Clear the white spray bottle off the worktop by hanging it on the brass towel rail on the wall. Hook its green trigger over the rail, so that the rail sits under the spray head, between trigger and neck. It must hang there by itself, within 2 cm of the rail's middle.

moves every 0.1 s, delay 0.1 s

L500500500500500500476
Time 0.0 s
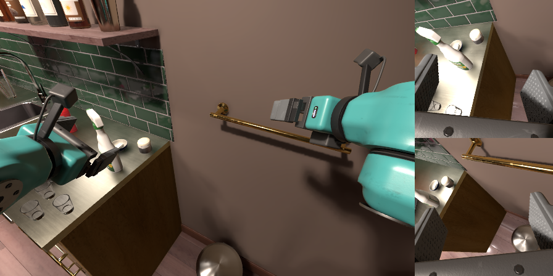C536 R545549338473544586594532513094 L440558330508540591580552470094

R501500499 L499501503499501502500
R503499499500501500500 L497502508498501506500
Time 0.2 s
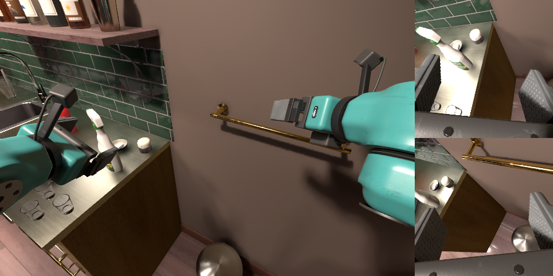C536 R545549338473544586594532513094 L440558330508540591580552470085

R506498498500502500500 L494503516496503512500
R508497497499503500500 L490505525493505519500
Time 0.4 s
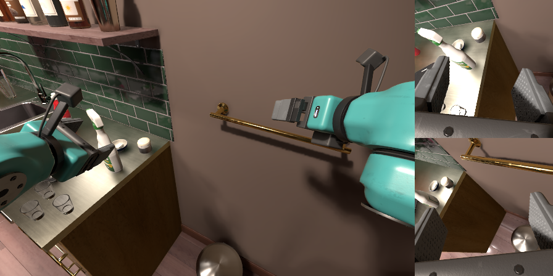C536 R546549338474544586594532512094 L439559332507543590576557467070

R510496495499504500500 L487507531490507524500
R512495495499504500500 L485509535488509527500
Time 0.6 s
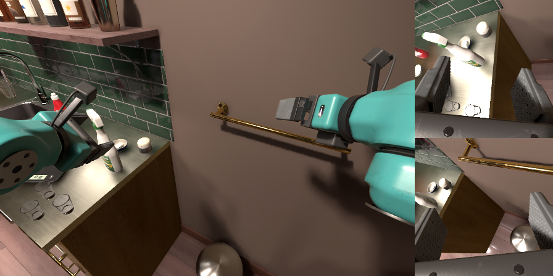C536 R548548337476544586594532510094 L436560339504549587564566460070

R515493493499505500500 L484509537487511528500
R517493493499506500500 L484509538487513527500
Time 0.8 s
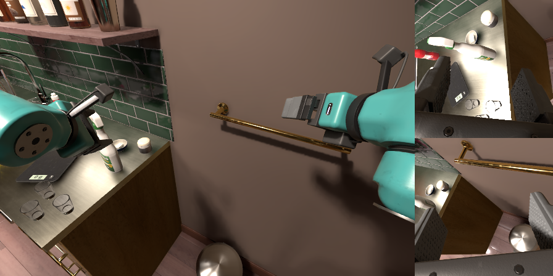C536 R551547336479545587595532506094 L433562347499558582546573449070

R521492491500507500500 L483510538486514526500
R522492490499507500500 L483510536485514525500
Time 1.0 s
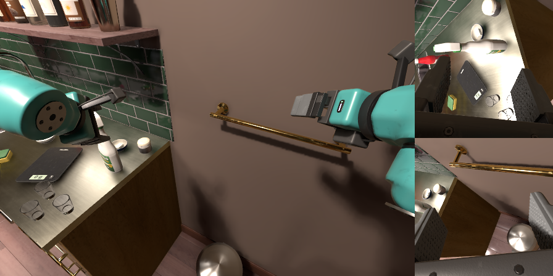C536 R555545334484545588595532501094 L429564355494565575524574438070

R523491490499508500500 L482510535485515525500
R523490490499508500500 L481511536484517524500
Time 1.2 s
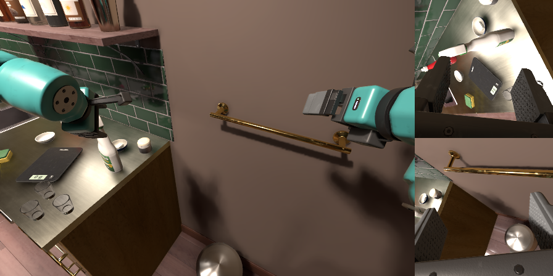C536 R560543332488546588595532496094 L425566363489572568503569428070

R522491491499507500500 L482511535483517522500
R520492492500507500500 L481511535482518521500
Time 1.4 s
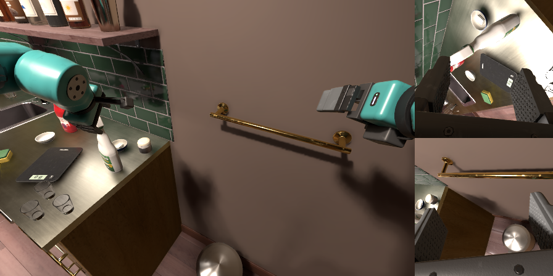C536 R565541329493546588594532490094 L421569371484578560482558420070

R518493492500507500500 L480512534482519519500
R515494493500505500500 L480513533482519518500
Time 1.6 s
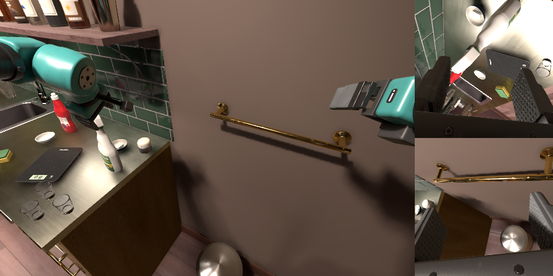C536 R570540327498546589594532485094 L417571379480583551463542417070

R513495495500504500500 L480513531482519516500
R511496496500504500500 L481513527482518514500
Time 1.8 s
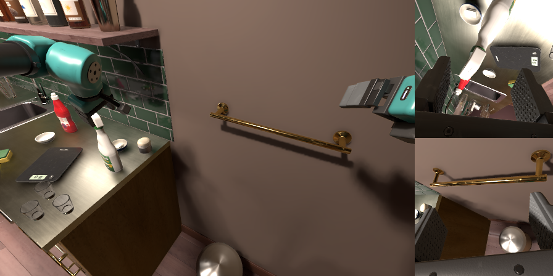C536 R573538326501546589593532482094 L412574386475587542446524419070

R508497496500503500500 L484510521486514510500
R506498497499502500500 L489508515490510507500
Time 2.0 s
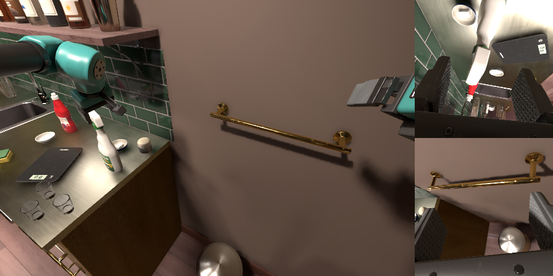C536 R575537325504546589592532479094 L408577391472590534435508425070

R504498498 L493504507495506504500
R502499500500501500500 L498502503
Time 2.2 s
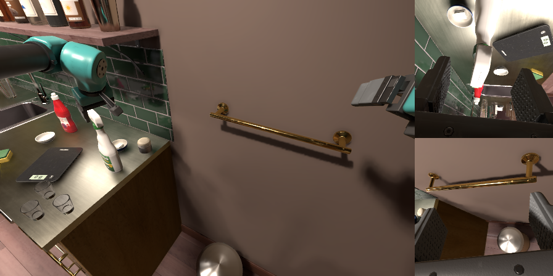C536 R576537324505547588592532478094 L406579394470591530430501429070

L499499500500500500500
hold
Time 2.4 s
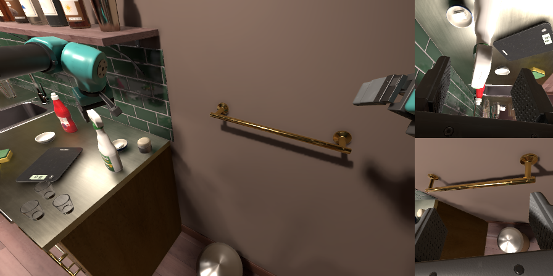C536 R576537324505547588592532477094 L406579394470591530429500430070

hold
L498502502
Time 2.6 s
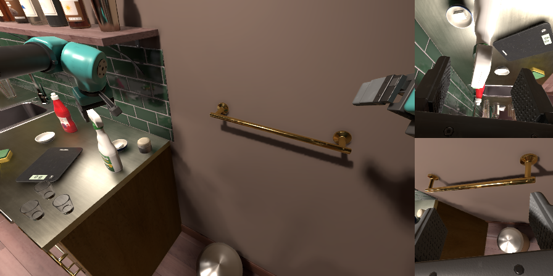C536 R576537324505547588592532477094 L406579394470591530429500430070

L494505506
L488511511
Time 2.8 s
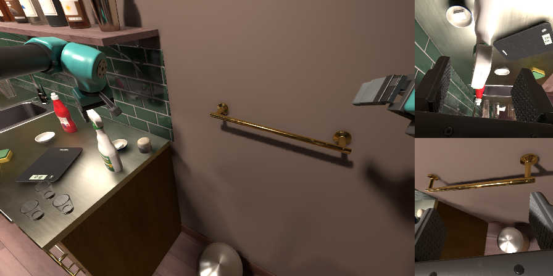C536 R576537324505547588592532477094 L405579395470591530429500429070

L483515516500500500474
L481518517500499500500
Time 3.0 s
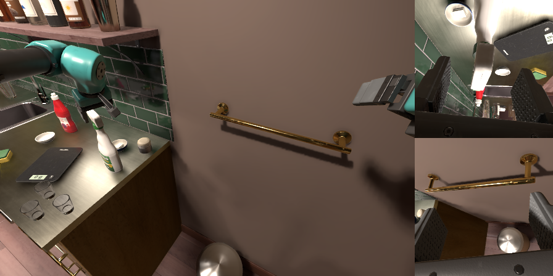C536 R576537324505547588592532477094 L402582398470591530429500429070

L483516516
L485514514
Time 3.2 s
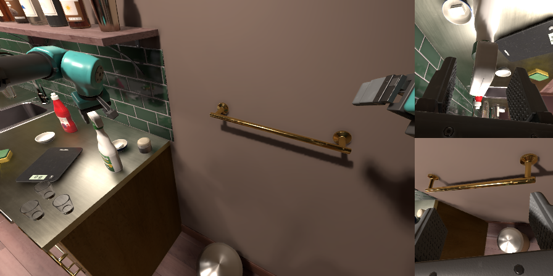C536 R576537324505547588592532477094 L398586402470591530430500429054

L488511511
L491509509
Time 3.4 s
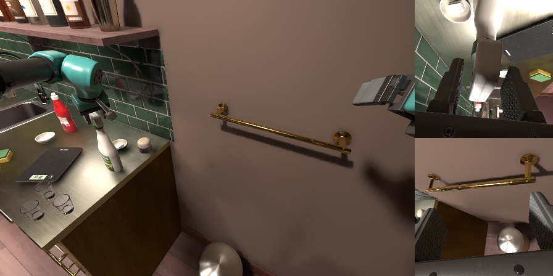C536 R576537324505547588592532477094 L395589405470591530430500429044

L493507507
L497504504
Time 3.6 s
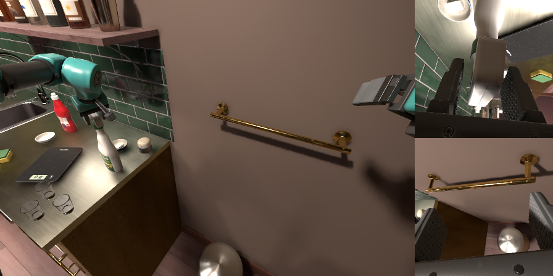C536 R576537324505547588592532477094 L393590406470591530430500429044

L499502501
L500500500
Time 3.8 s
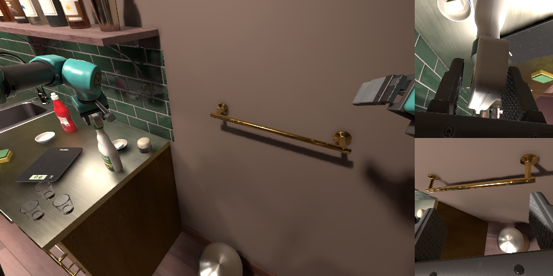C536 R576537324505547588592532477094 L392591407470591530430500429044

L500500500500500500475
hold
hold
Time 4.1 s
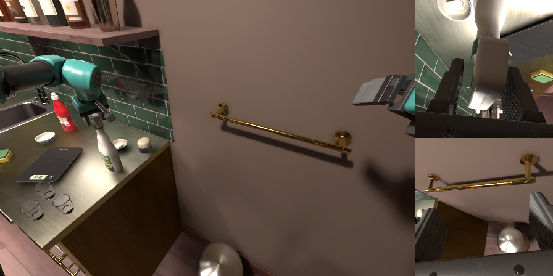C536 R576537324505547588592532477094 L392591407470591530430500429044

hold
hold
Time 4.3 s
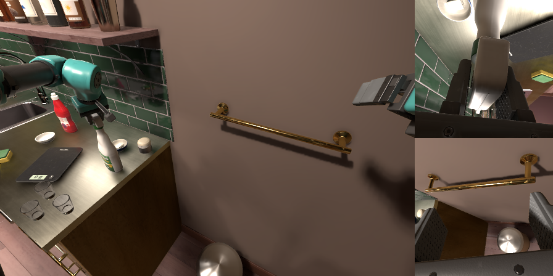C536 R576537324505547588592532477094 L392591407470591530430500429026

hold
L500499500
L500495500500500500494
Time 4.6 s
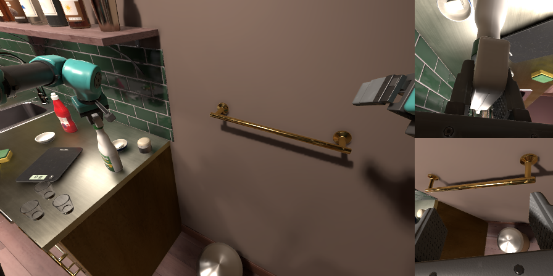C536 R576537324505547588592532477094 L392591407470591530430500429024

L501490499
L502484499
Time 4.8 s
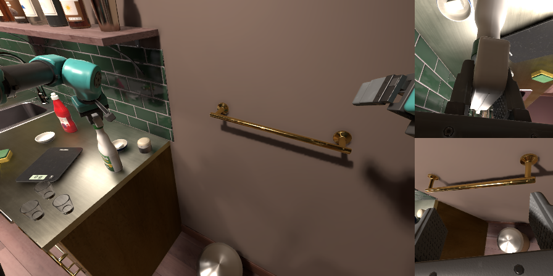C536 R576537324505547588592532477094 L392591407470591529430500429024

L503479499
L506473498
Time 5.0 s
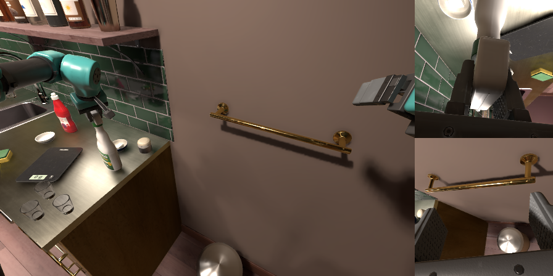C536 R576537324505547588592532477094 L393587407470591529430500429024

L507473498
L506480498
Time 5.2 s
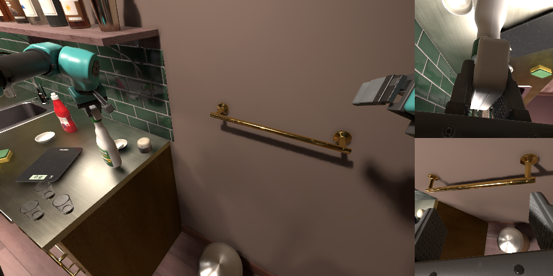C536 R576537324505547588592532477094 L394581406470591529430500429024

L505487499
hold
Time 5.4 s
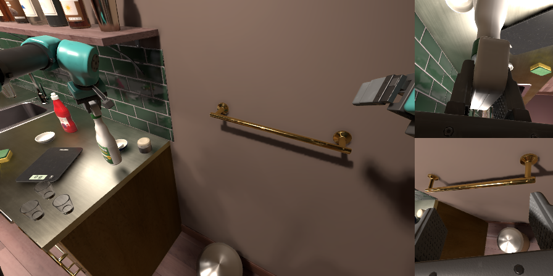C536 R576537324505547588592532477094 L396578406470591530430500429024

L501497500
L500498499
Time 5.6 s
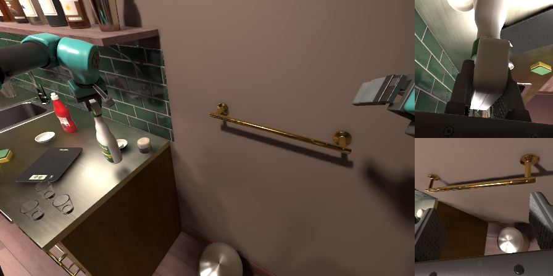C536 R576537324505547588592532477094 L396577406470591530430500429024

hold
L502498499
L508497496500502500500
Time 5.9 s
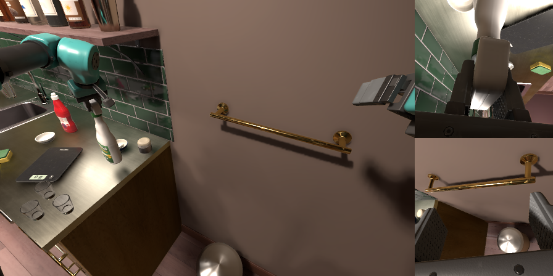C536 R576537324505547588592532477094 L396577406470591530430500429024

L517497493501505500500
L529496487502508499500
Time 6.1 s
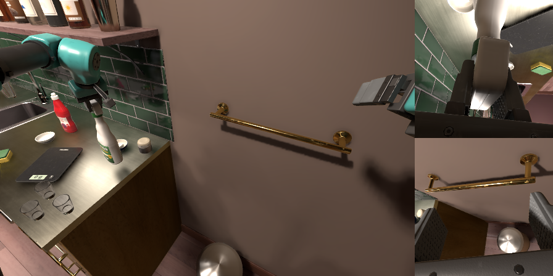C536 R576537324505547588592532477094 L397578405470591530429500430024

L539496483501510499500
L545495478501512499500
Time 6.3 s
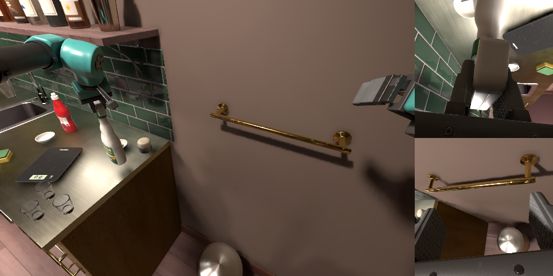C536 R576537324505547588592532477094 L404577403473590534425502434024

L548496477502513499500
L550495475502514499500
